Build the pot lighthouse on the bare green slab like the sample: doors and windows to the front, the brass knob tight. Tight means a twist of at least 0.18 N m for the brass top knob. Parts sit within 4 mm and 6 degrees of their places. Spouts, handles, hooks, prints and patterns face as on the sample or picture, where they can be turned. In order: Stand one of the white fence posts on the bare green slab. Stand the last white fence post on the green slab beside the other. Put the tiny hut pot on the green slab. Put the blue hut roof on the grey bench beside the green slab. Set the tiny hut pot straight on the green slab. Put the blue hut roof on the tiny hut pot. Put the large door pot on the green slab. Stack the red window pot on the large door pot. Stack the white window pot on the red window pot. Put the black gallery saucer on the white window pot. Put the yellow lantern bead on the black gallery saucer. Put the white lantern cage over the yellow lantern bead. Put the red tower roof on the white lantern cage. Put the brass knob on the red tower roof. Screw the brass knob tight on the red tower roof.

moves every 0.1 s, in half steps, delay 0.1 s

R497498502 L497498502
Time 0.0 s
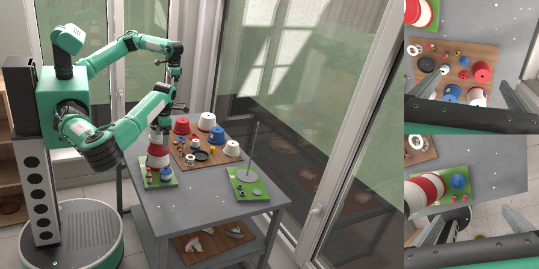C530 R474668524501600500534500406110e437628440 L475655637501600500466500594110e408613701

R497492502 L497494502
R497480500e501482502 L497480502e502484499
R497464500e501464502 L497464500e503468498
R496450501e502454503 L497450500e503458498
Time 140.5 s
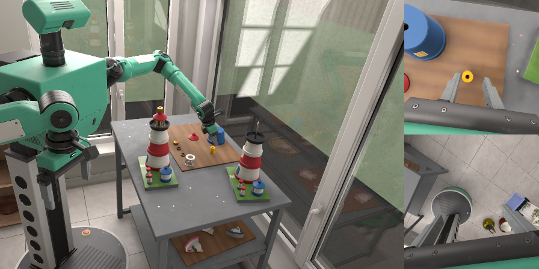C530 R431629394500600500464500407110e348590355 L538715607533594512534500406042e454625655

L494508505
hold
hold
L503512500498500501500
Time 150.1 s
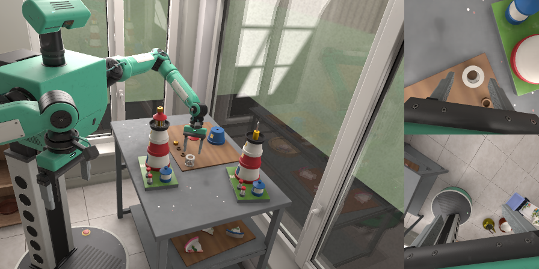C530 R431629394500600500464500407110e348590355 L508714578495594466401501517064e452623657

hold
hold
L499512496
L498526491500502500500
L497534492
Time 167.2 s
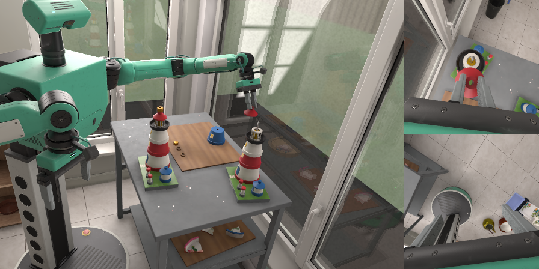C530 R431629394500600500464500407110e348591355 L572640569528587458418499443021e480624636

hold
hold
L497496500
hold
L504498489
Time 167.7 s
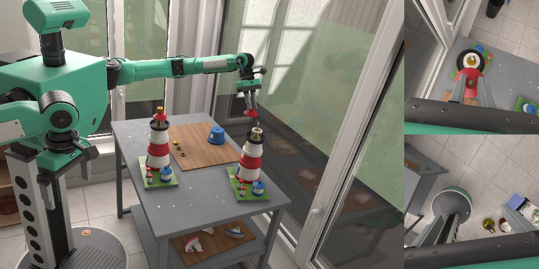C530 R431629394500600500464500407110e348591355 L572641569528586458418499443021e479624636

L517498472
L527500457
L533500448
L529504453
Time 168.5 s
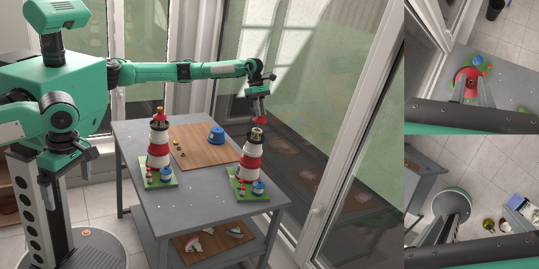C530 R431629394500600500464500407110e348591355 L580643557529586459418500443021e488626625

L497528500
L499536498
L498540501
L497536502e498508501
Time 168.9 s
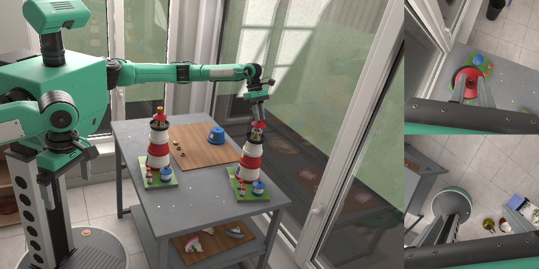C530 R431629394500600500464500407110e348591355 L580650556529586459418500443021e487628626

L497528502e498506501
L496514501e500502500
L497506500
hold
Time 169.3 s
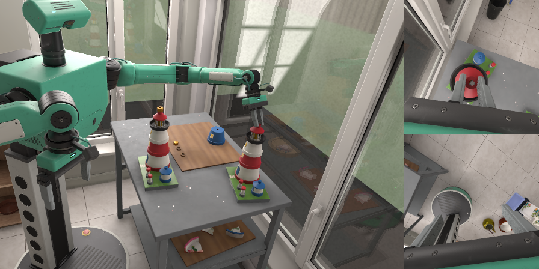C530 R431629394500600500464500407110e348591355 L580655557529586458418500443021e486629627

hold
L498500501
L498500501500500500515
hold
hold
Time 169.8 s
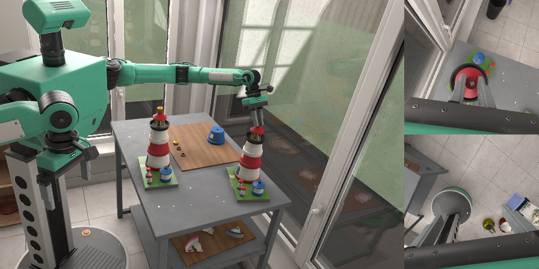C530 R431629394500600500464500407110e348591355 L580655557528586458418500443035e486629627

hold
L496484501
L492460503
L489446508
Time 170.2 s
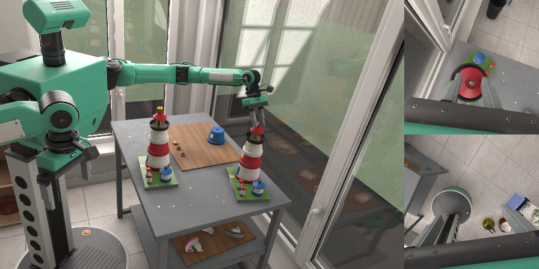C530 R431629394500600500464500407110e348591355 L580654557528586458418500443036e487628627

L484450512
L472474519504504502505
L454508529505506504500
L440538540506508505500
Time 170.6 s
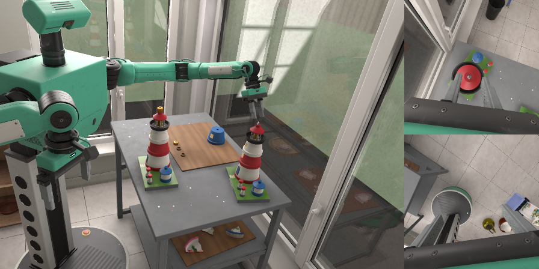C530 R431629394500600500464500407110e348591355 L576646560527587459417500445041e483626631

L427556550509512506500
L423562553510514507500
L420562553510512507500
L420562553512512506500
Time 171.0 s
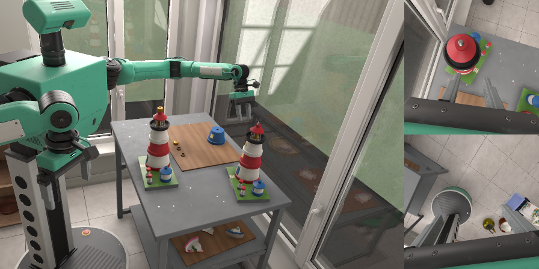C530 R431629394500600500464500407110e348591355 L561658570520591463412500452041e471626643

L420562553512512506500
L420562553512512506500
L421562552512514506500
L423562553512514506500
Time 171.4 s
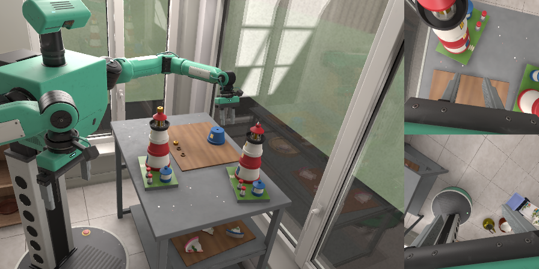C530 R431629394500600500464500407110e348590355 L544672582514594470409501460041e458622653

L423560553512512506500
L421562555511512504500
L421562555511512504500
L421560555512512506500
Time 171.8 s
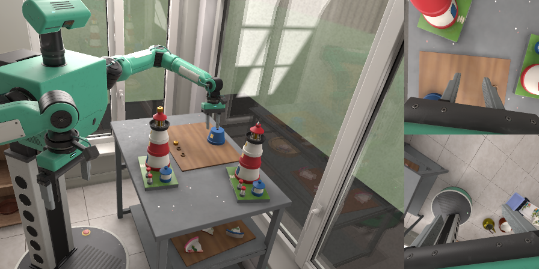C530 R431629394500600500464500407110e348590355 L528686593508597478405501469041e447615659

L423560553512512503500
L423560553512512503500
L421562552512512503500e467476510
L423562553512512503500e469480508
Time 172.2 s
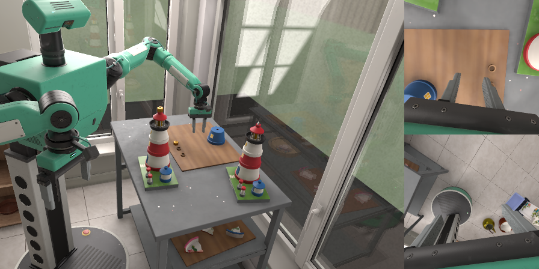C530 R431629394500600500464500407110e348590355 L511700605504599486403501477041e438608662

L423560553512512503500
L424560552512512503500
L427556550511512502500
L438548544510510500500
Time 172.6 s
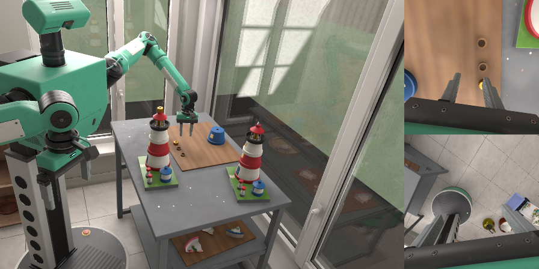C530 R431629394500600500464500407110e348591355 L496713616501600495401500486041e433603663

L453536533508508501500
L470522520
L486508508
hold
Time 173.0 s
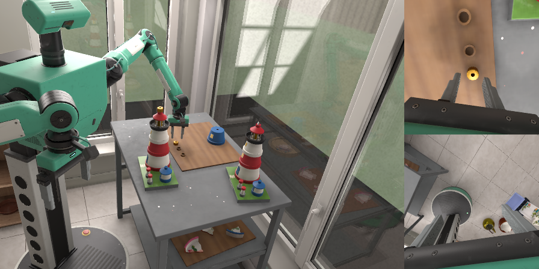C530 R431629394500600500464500407110e348590355 L487720622501600499400501491041e432601663

L497498500
hold
L498506501
L500520500502500499500
L499530498
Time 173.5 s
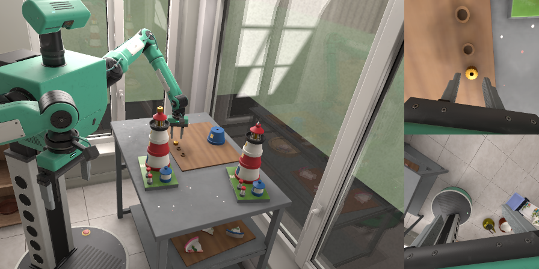C530 R431629394500600500464500407110e348590355 L487721622501600500400501491041e433602663

L499534498
L498532501
L498524501
L497514500
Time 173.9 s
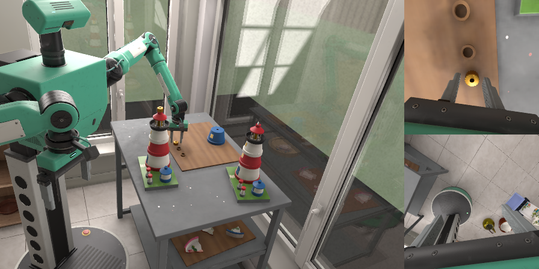C530 R431629394500600500464500407110e348591355 L487729622501600500400501491041e437606662

hold
hold
L499498498500500500480
hold
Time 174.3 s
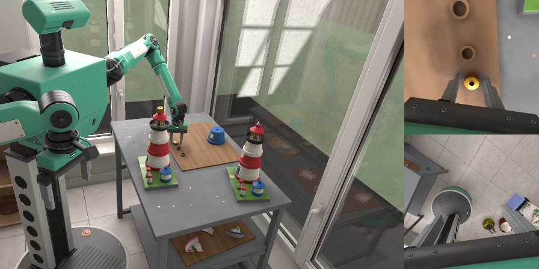C530 R431629394500600500464500407110e348591355 L487730622501600500400501491040e437607662

hold
hold
L498498501
L498498501500500500494
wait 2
L499474498
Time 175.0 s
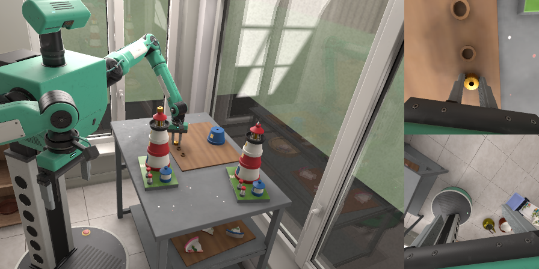C530 R431629394500600500464500407110e348591355 L487730622501600500400501491026e437607662

L502450496500504500500
L519432486500512500500
L540424473500520500500
L557424462500526500500
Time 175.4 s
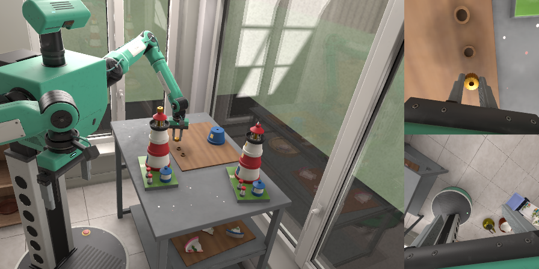C530 R431629394500600500464500407110e348590355 L490719620501600500400501497026e434603663

L566428455500532500500
L571430454500534500500
L569430453500534500500
L568430454500534500500
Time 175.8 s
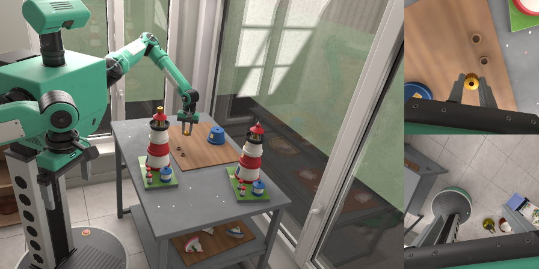C530 R432629394500600500464500407110e348590355 L504704611500600500402500520026e439608662

L569430453502534499500
L571430454500534500500
L569430453500534500500
L568430454499534498500
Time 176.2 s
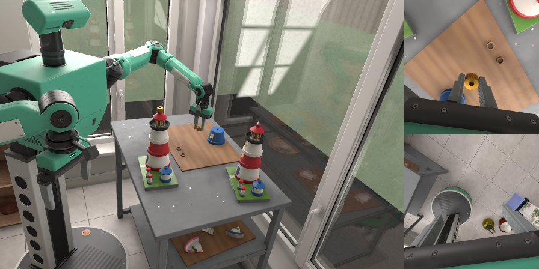C530 R431629394500600500464500407110e348591355 L520689601500600500410500544026e450618658

L568432454500534497500e568534464
L569430455502534499500e572530456
L569428453500534500500
L569432453500534500500
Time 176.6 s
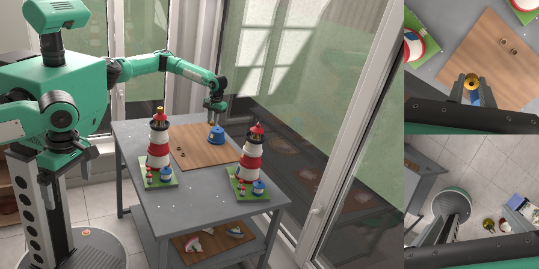C530 R431629394500600500464500407110e348590355 L535674591500600500424500565026e464625649

L569430453500534497500
L568430454500534497500
L568430454500534500500
L569432453500534500500
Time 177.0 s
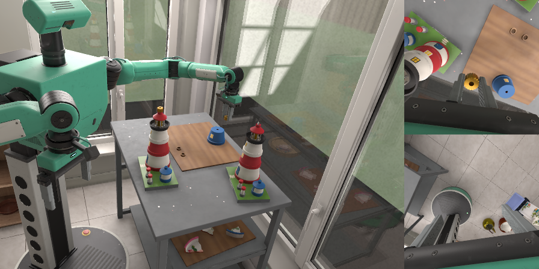C530 R431629394500600500464500407110e348590355 L550660581501600500443501582026e480627635

L573436450500534500500e567470422
L574446449500536497500e564460419
L574452449500538497500e557456417
Re503496500 L571466451500536497500e550456417
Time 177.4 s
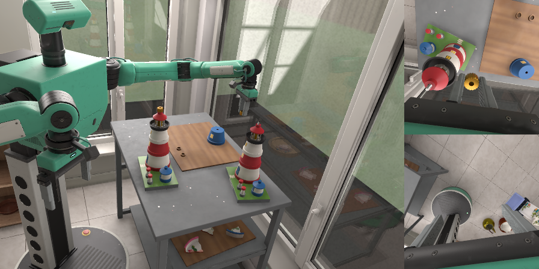C530 R431629394500600500464500407110e348590355 L566647570500600500467500594026e493620618

L567478457500532497500e546462418
L555490466500526497500
L539494475499520498500
L517500490
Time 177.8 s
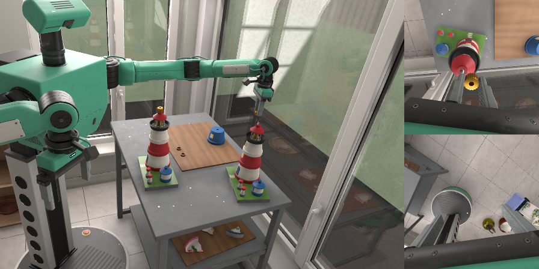C530 R431629394500600500464500407110e348590355 L579643561500600500488500599026e500614604

L503498498
L497498502502500499500
hold
L497500500500500500500
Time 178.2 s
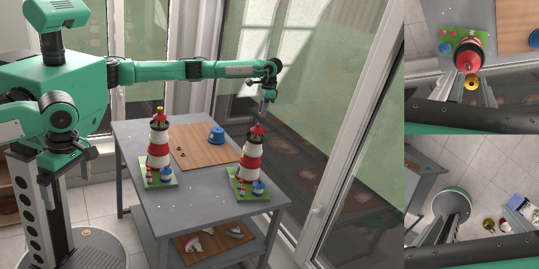C530 R431629394500600500464500407110e348590355 L581643561501600500491500600026e501613603

L494512492
L490522487
L489524488
L491522494
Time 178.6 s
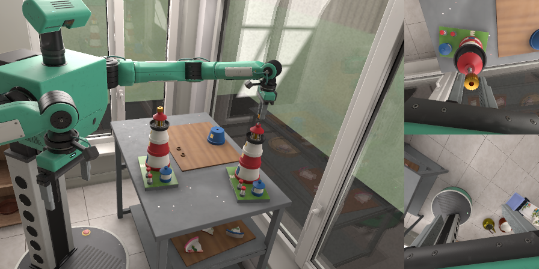C530 R431629394500600500464500407110e348590355 L580646558501600500491500600026e501616603

L494518499
L497516500
L497516500
L497520500
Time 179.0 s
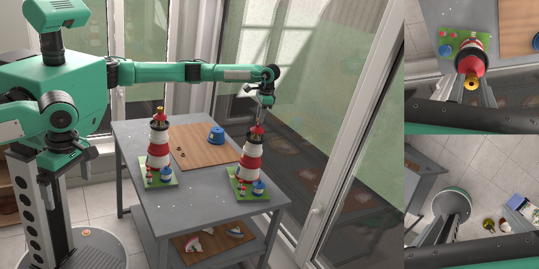C530 R431629394501600500464500407110e348590355 L579649558501600500491500600026e500617604

L498522501
hold
hold
hold
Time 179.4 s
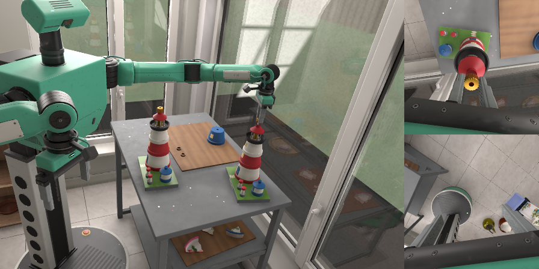C530 R431629394500600500464500407110e348590355 L579649558501600500491500600026e500617604

L502494499
L506472498
L509460496
L508464494500500500500
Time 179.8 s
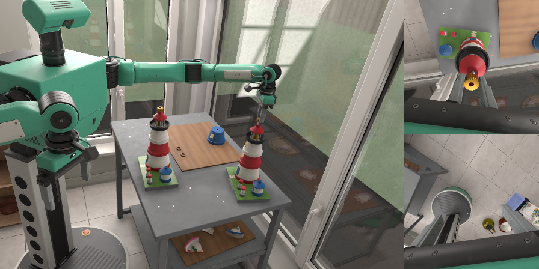C530 R432629394500600500463500407110e348590355 L581647557500600500491500600025e501614601

hold
L500492500
L498498501
hold
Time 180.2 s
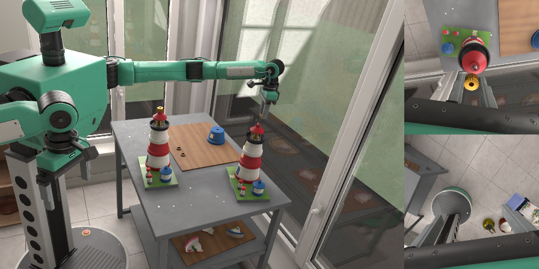C530 R431629394500600500464500407110e348590355 L582643557500600500491500600025e502613599

L496500501
L488510504500500497500
L483518508501500494500
L484522509499500496500
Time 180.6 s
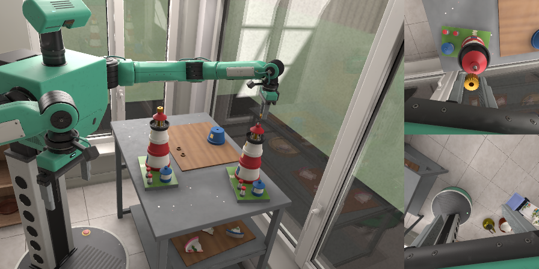C530 R431629394500600500464500407110e348590355 L581645557502600500491500600025e501615603

L488520507499500496500
L492512503
hold
hold
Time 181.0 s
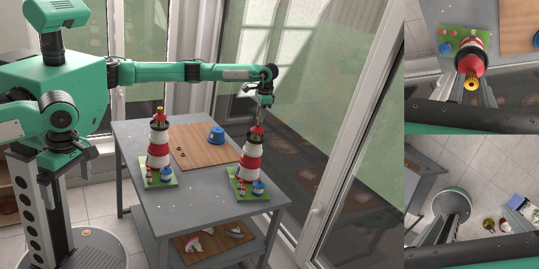C530 R431629394500600500464500407110e348590355 L579649558504600500491500600025e500617606

hold
L497498500
L498502501
L498508501
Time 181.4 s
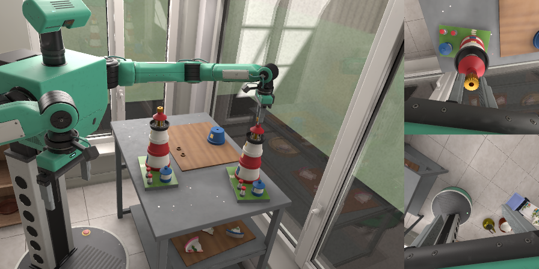C530 R431629394500600500464500407110e348590355 L579649558504600500491500600025e500617606

L498510501
L496512501
L496516501
L498500501500500500500
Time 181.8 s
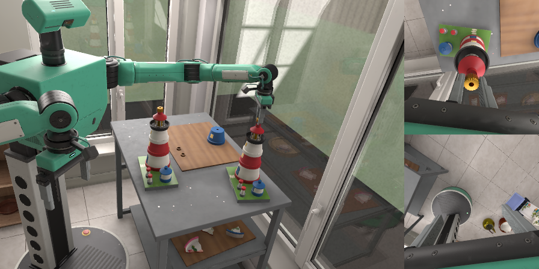C530 R431629394500600500464500407110e348590355 L579649558505600500491500600025e499617606

L498500501500500503500
hold
hold
hold
